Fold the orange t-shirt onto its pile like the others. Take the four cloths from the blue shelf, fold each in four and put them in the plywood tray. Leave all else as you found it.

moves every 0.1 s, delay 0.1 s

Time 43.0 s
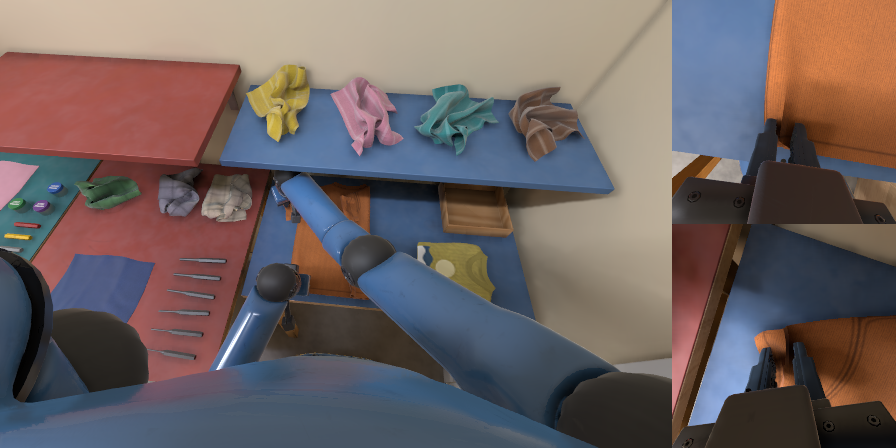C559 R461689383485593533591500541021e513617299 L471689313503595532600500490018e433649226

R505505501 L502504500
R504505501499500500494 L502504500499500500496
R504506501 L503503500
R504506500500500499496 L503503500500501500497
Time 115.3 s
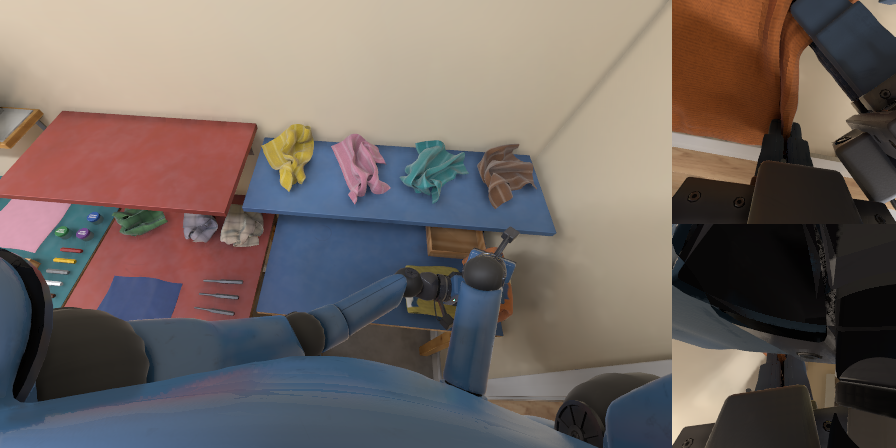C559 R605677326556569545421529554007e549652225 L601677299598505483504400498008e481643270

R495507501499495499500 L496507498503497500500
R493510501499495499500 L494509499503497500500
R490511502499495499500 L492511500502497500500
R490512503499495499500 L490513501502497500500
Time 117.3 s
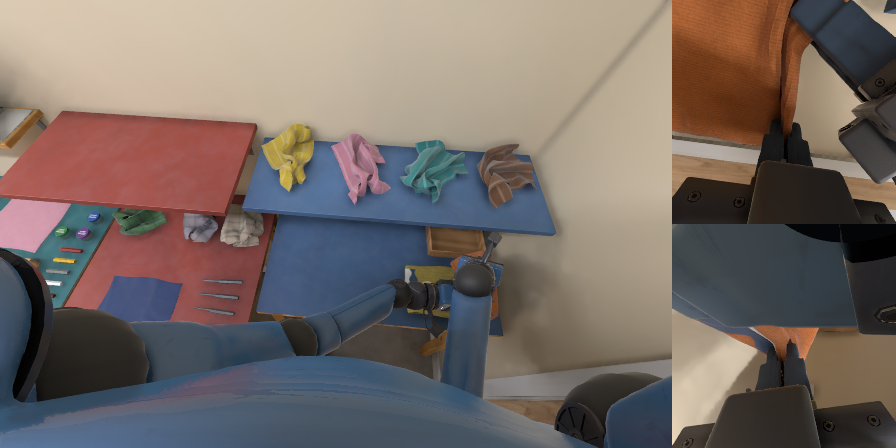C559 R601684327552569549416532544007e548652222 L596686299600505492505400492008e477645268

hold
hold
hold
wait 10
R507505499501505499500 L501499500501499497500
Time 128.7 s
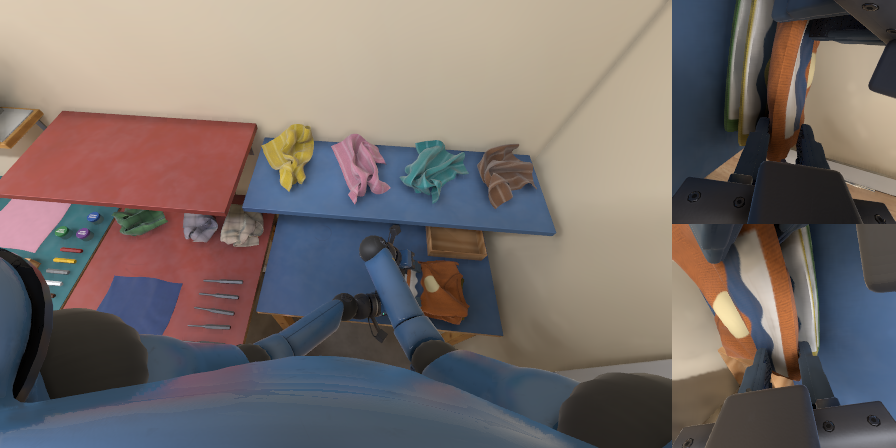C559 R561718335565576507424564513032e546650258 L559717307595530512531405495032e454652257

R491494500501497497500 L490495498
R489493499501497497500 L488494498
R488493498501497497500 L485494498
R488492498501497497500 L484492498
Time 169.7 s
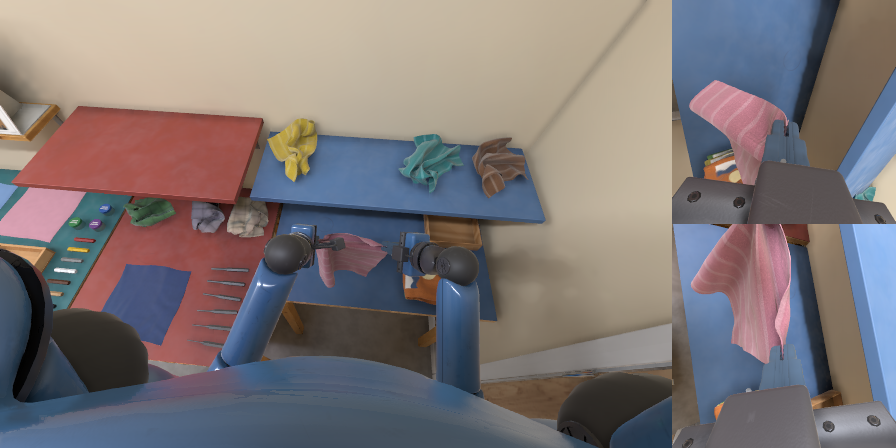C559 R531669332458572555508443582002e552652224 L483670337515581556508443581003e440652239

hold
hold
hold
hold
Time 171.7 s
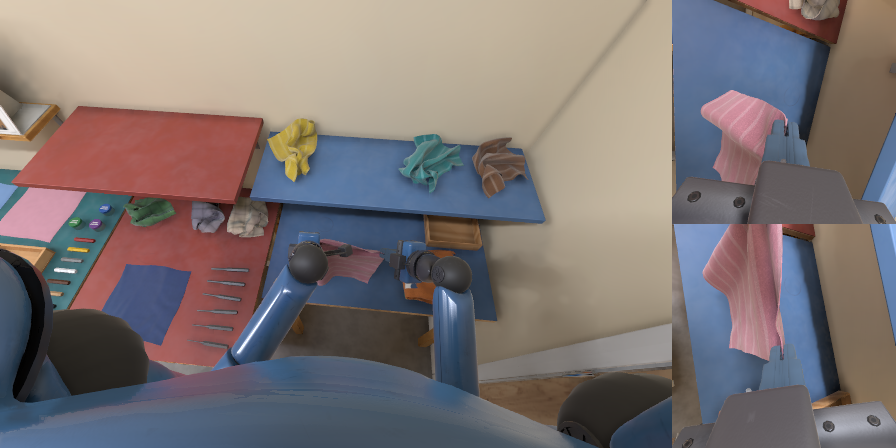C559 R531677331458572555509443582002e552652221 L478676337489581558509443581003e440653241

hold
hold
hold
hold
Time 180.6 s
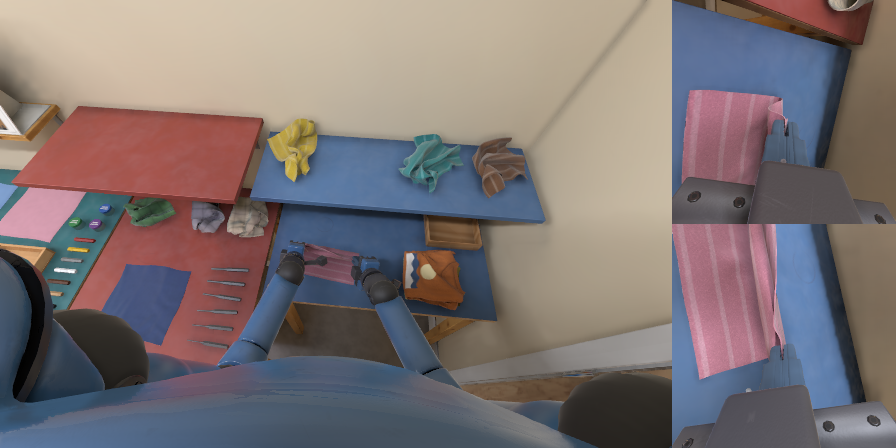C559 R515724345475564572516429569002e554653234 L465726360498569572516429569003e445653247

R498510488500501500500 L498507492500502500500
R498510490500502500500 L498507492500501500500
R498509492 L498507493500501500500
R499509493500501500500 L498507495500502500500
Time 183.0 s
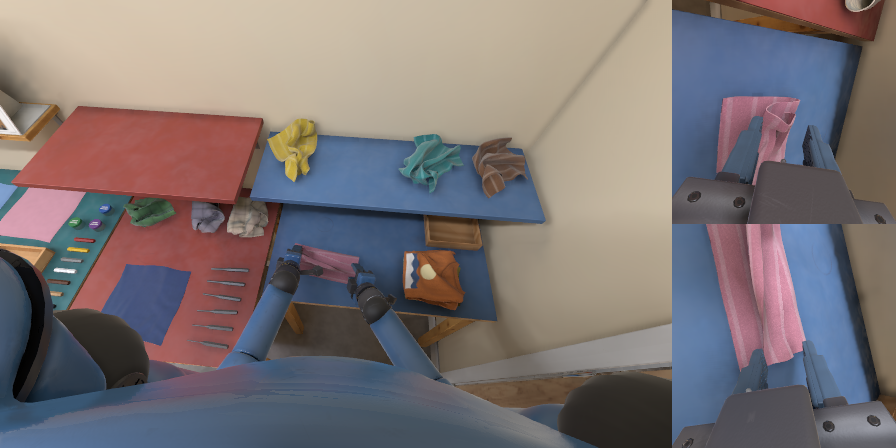C559 R513728337480565573519429568040e556653230 L463728354502570571519430568045e444653242

R502489487 L497489487
R503487485 L496487484
R504486484 L495486483
R504487485 L494486483
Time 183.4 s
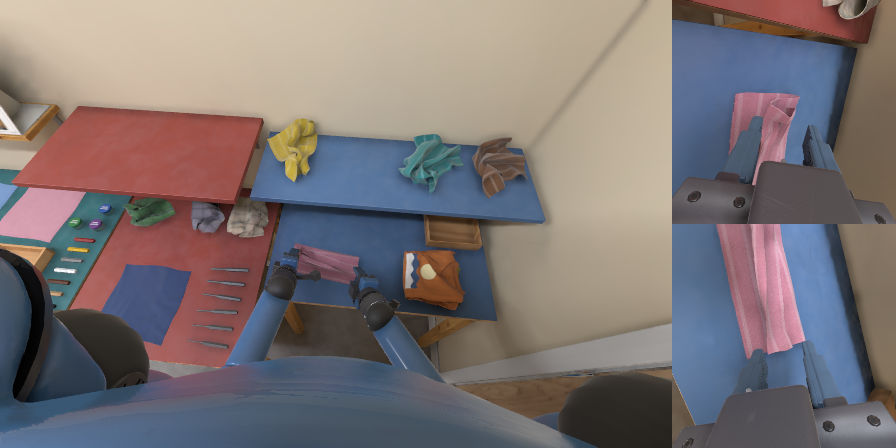C559 R514723332480565573519429568040e559652225 L462724348502570571519430568045e442652236

R504488486 L494486485500501500500
R505489487497503501500 L493487487499503500500
R506490488494506502500 L493487488497506500500
R506490489493506502500 L492487488495508500500
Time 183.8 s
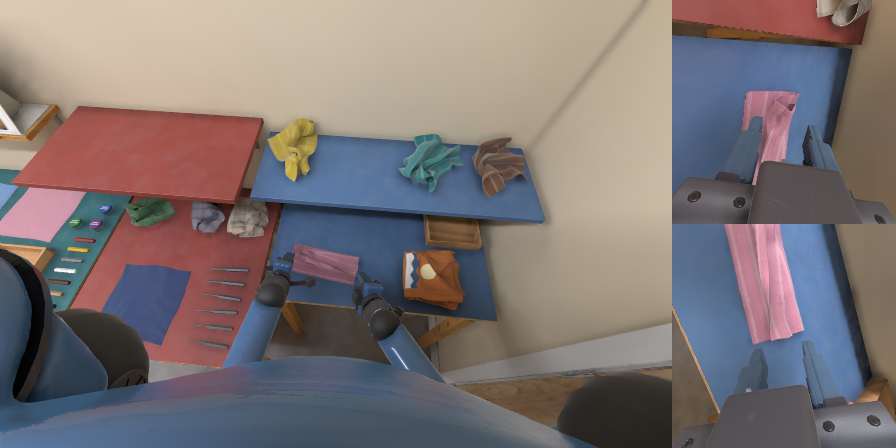C559 R516718326481567572522432570040e563651219 L459718342505571570521431569045e441650227

R507490489493506502500 L491486489495508499500
R509491490493506502500 L491485489496508499500
R510491490493507502500 L490484489496508500500
R510491490493507501500 L489484489496507500500
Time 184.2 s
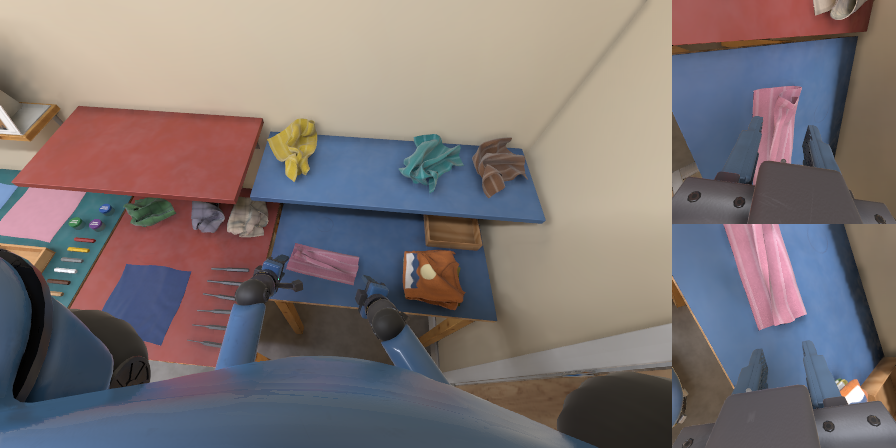C559 R521713320486575565533442574040e565649214 L454710336515576563530436570045e446649221

R509492491493506501500 L490485491496507500500
R506495495 L494491495
L498497499499501500500
R500500500500500500500
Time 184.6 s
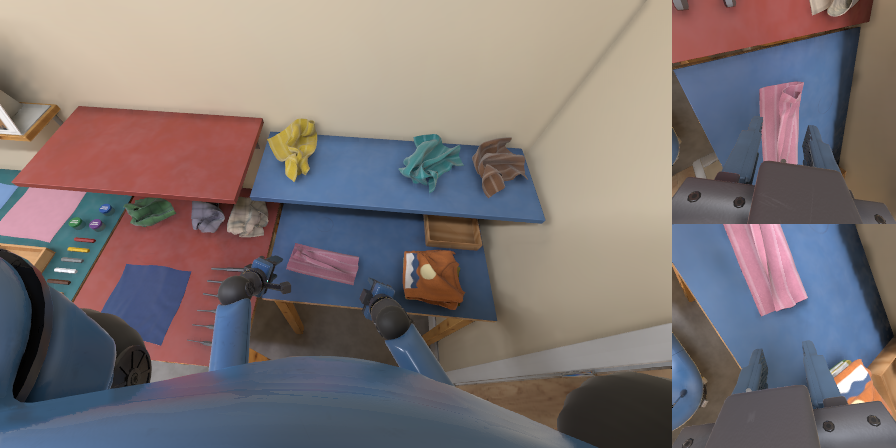C559 R523711318489579561537447576040e565649213 L452706333519578559535438571045e449648220

hold
hold
hold
R499501504498500499500 L503503504498500500497
R498503509495499499495 L506506509495500500492
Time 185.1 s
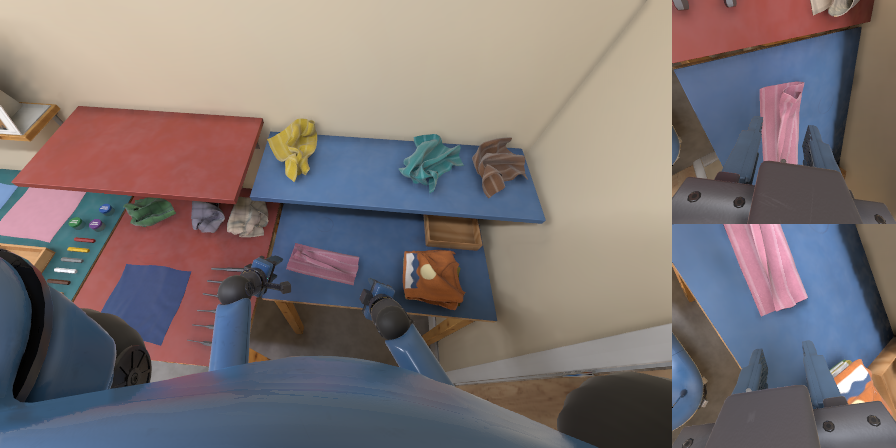C559 R523711318489579560537447576040e565649214 L452706333519579559535439571045e448649221

R496507514493498499500 L509510514492500500500
R495511517491497498492 L512515518490500500488
R494513518490496497500 L512516519489499501500
R494514518490496497500 L511516519489498502496
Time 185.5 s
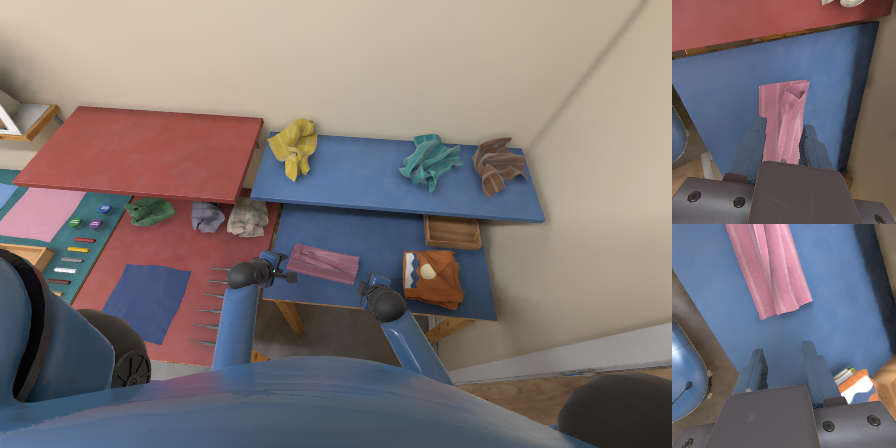C559 R522714324489585552534454582039e560651221 L456711339519584550535447577033e446651231

R494513519490496498496 L510515519490497502500
R493512519490496498494 L510514520491497502497
R493511521491496497500 L510513521492498503500
R494510522492496497500 L510512522492498503500
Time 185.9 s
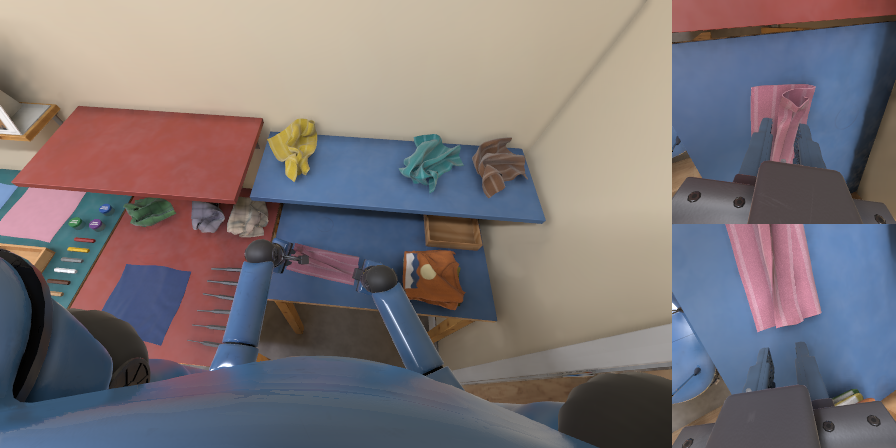C559 R519720332489592538527466590026e553653236 L460718348514592537533460586026e445653247

R494511522491496497500 L509513521491497503500
R494514520490496497500 L508513519491497503500
R496512515491497497500 L506512515493498502500
R498508510493498497500 L504509510495499502500
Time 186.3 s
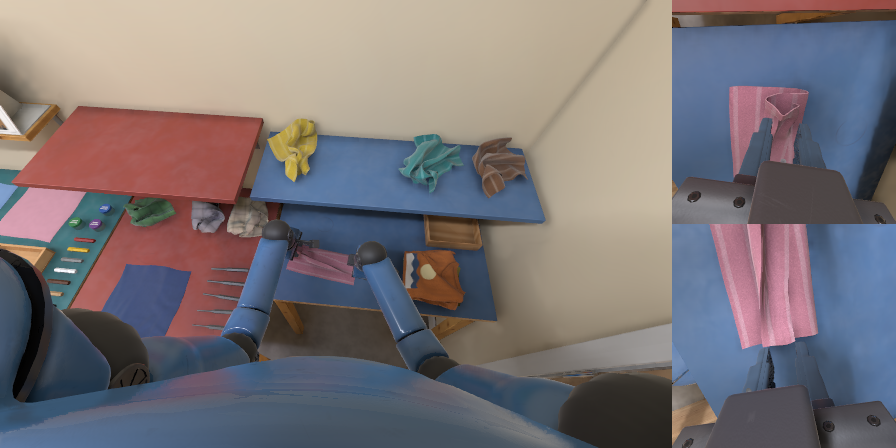C559 R516726341492597524520478596026e547651254 L465724357508597525531474591026e448652265

R499503504496499498500 L502504504497500501500
R499500500
hold
hold
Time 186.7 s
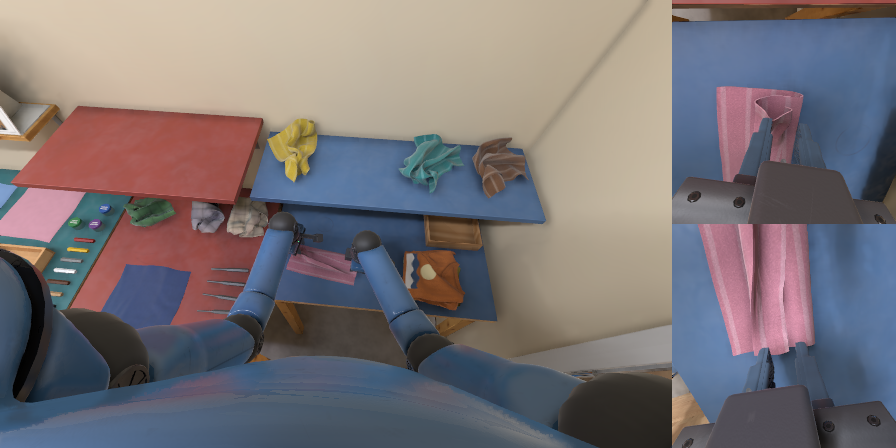C559 R515728344494598517517484597026e544649261 L466726360507598520531479593026e449650271

R500506500499500500500 L501506500498500500500
R500512501497500500500 L501512500496500501500
R500513501496500501500 L500513501495500502500
R500511500497501501500 L500511501495500502500
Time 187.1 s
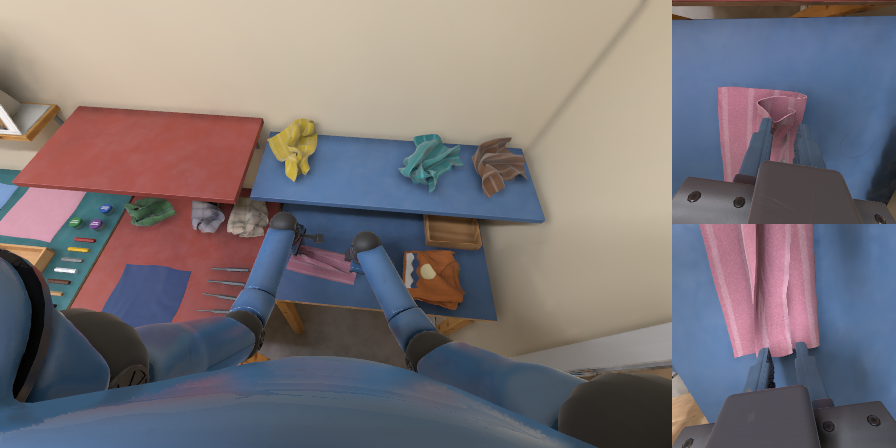C559 R515732344494599514517487598026e543648265 L466730360506599516531483594026e450649276

R501509499497501500500 L500509500495500502500
R500506500497500500500 L500506499495500501500
R500503499497500500500 L500504499495500501500
R500502499497500500500 L500502499496500502500
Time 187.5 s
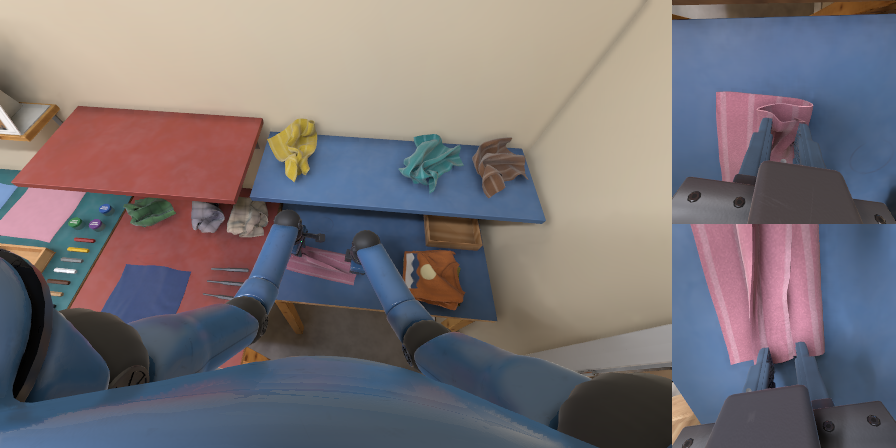C559 R515735344494599510518491598026e542647268 L466733360503600509531490595026e451647280

L500501500497500501500
R500500500499500500495 L500500500499500500495
R500500501 L500500501
R500500502500500500490 L501500501500500500490
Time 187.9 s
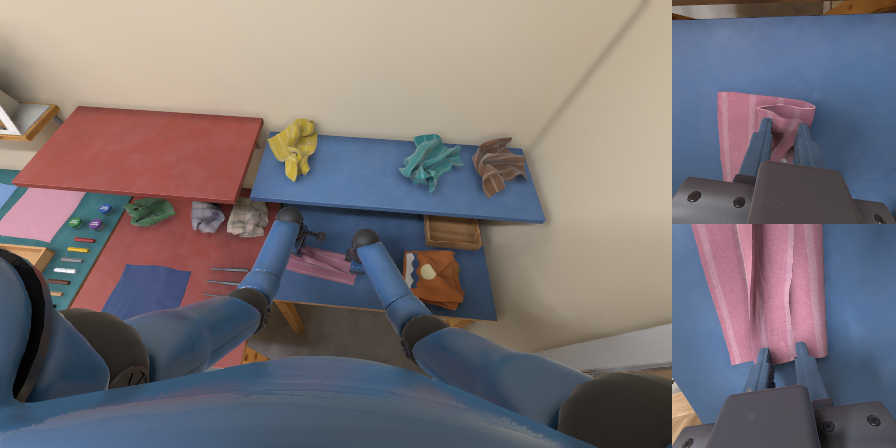C559 R515736344494600507518495598026e542646270 L466734360502600505531495595026e452646283

R500500502 L501499502
R501499502500500500497 L501499502500500500496
R501499502 L501500502
R500500502500500500497 L500500502500500500497
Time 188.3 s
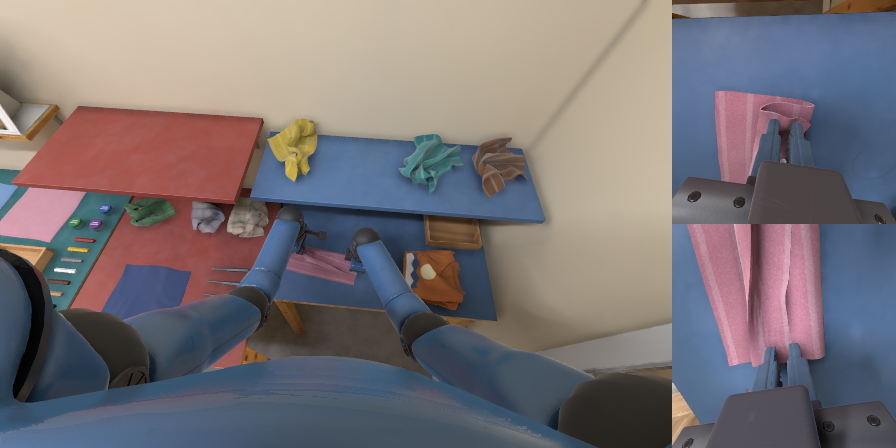C559 R515736345494600507518495598012e542646271 L466734361502600505531495595012e452646285

R500500502 L500500502
R501500502
R501500502500500500497 L501499501
R500499502500500500495 L501499502500500500491
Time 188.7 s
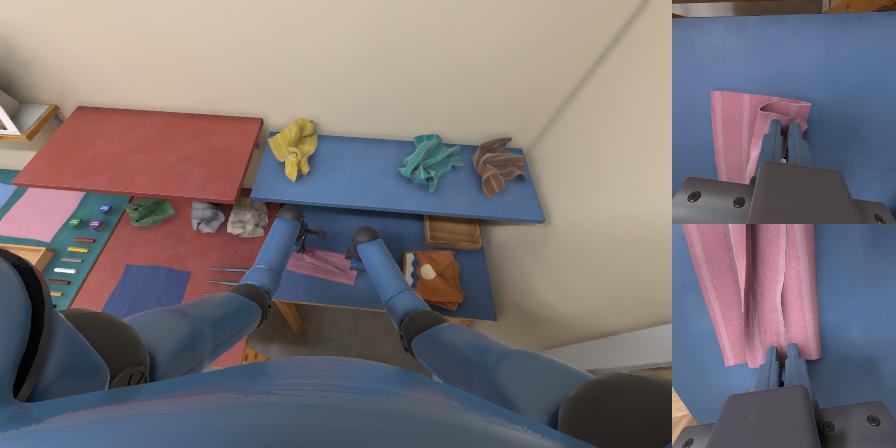C559 R516736346494600506518495598003e542645273 L466734361502600505531495595009e452645286

R500499502 L501500502
R501500502 L500500502
hold
hold
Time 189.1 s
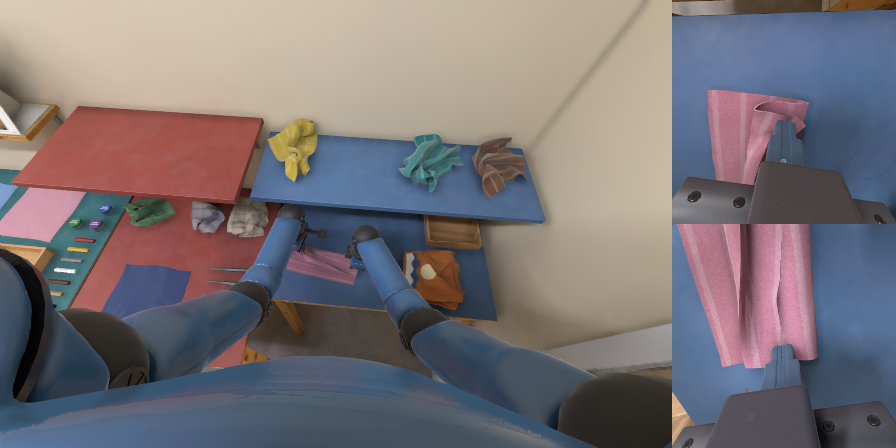C559 R516736347494600506518495598000e541645273 L467734362502600505531495595000e452645287

hold
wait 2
R500496500501501500500 L500497499503500499500
R500492499 L500494499505501499500
R499490498501502499500 L499492497506501499500
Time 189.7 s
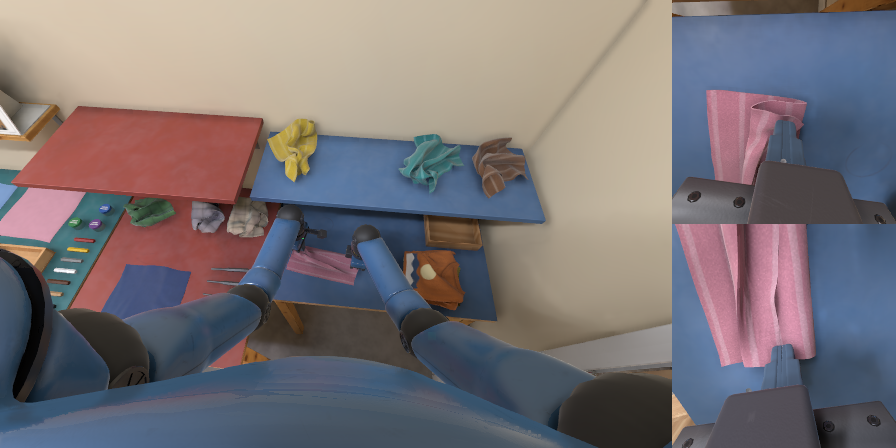C559 R516735347494600507519494598000e542645272 L467733362503600507531492595000e452645285

R499490497501503499500 L499491497506501498500
R498490495501506500500 L499491495506503498500
R497489494500509500500 L499490493506505498500
R497488492500511500500 L498489490506506498500
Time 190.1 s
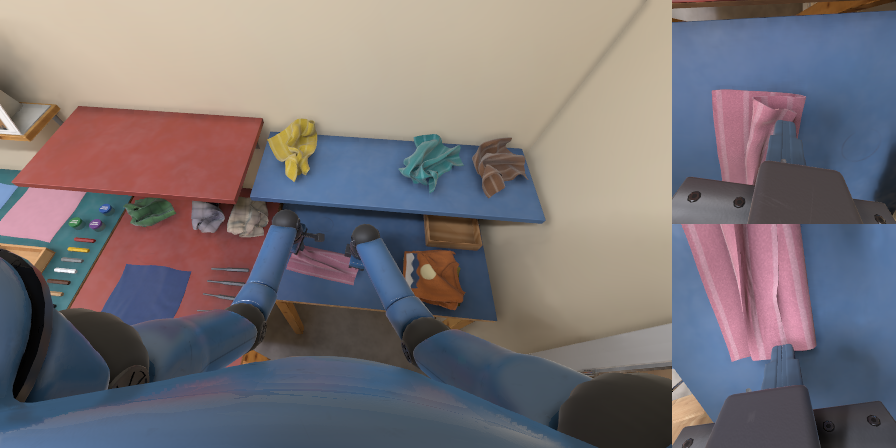C559 R515731345495599509526493596000e542647269 L466729360506598516535483592000e450649277

R496488492500511500500 L498489490506505498500
R497493494 L498493493504503498500
R499497498500502500500 L499498498501501499500
L500500500
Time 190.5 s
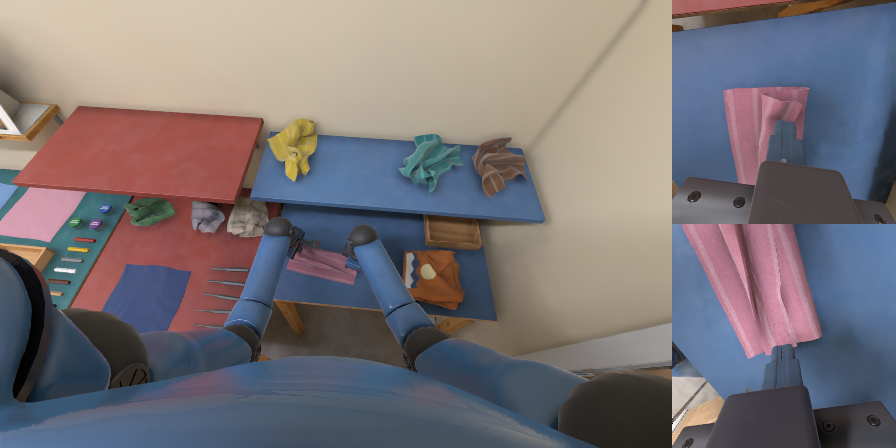C559 R514726343496599510538492592000e543648265 L465725357510597523540475588000e448651267

hold
hold
hold
R499499498499503500506 L499500497499503501510
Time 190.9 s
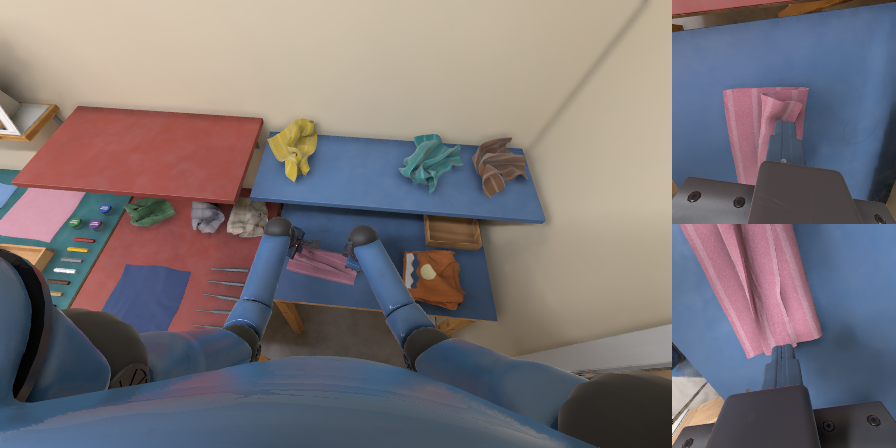C559 R514727342496599509538493592000e543648264 L465726357510597522539476589000e448651266

R498499497498507500508 L498501494498507502508
R497498497498511500500 L498501492496512503500
R496498496497514500510 L497501490495515503510
R495498496497515500500 L497501490495516503500
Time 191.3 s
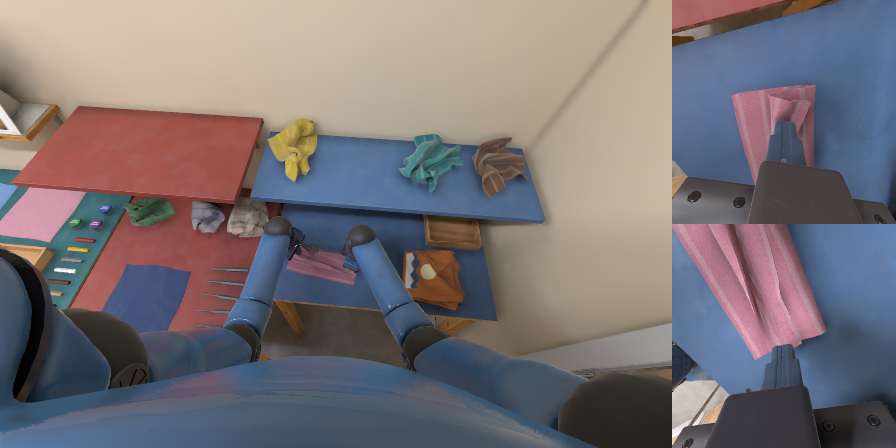C559 R513726341498600506552496585008e542648265 L464726354509598516555482582006e448651267

R496499495497516500505 L498501490496516503507
R497499495498516500500 L498500491497516503500
R496499495498516500504 L498500491497517503504
R496500496498516500500 L498500492497517502500
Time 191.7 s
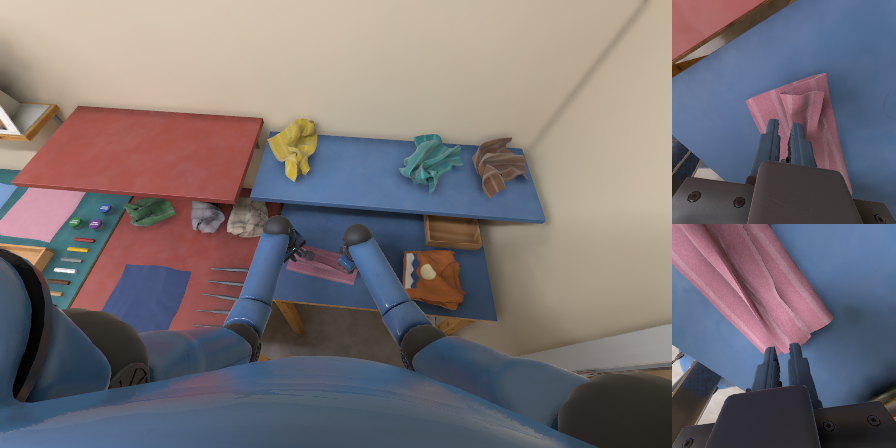C559 R511726339499600503569498572017e541648265 L463726350508599509572488568017e448651267

R497500496498516500504 L499499494497517502504
R497501496498517500500 L499499496498517501500
R497502496499517500504 L499500497499517501504
R497502496499517499500 L499500498499516501500
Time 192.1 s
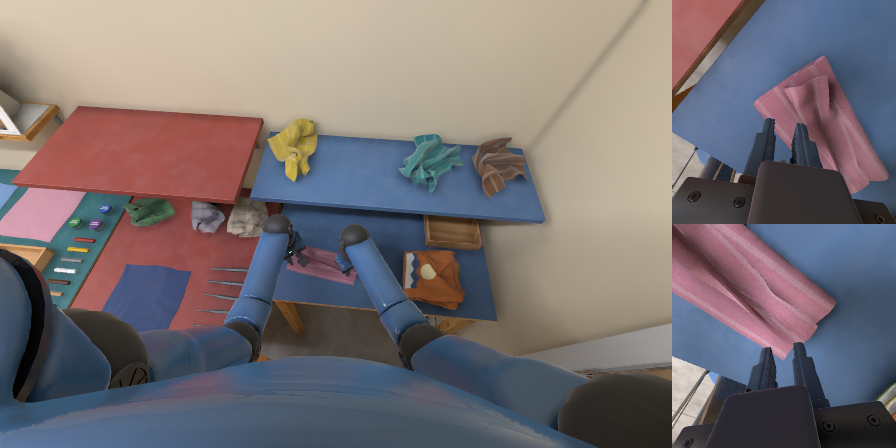C559 R510726338499600501585500552025e541648266 L463726348507600504588492547025e448651268

R498502495499517499500 L500499499500516501500
R498502496499517500500 L500500499501517501500
R498504496499516500505 L499502499501517501505
R498504496500516500500 L499504498500517502500
